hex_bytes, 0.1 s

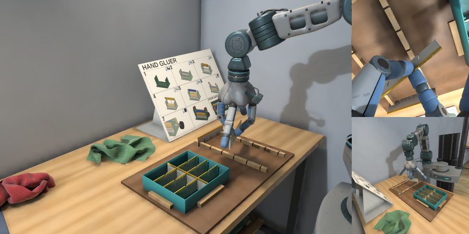R 173 387 812, 0 100 0, -91 0 40, 0, tips 0 -7 156, 124 0 138, 0 8 157, -124 0 138. Camera 497, -1 38 92, 100 2 0

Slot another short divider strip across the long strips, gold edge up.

8B68818057E67FC5E7FFD800800800800800800800800800800800800
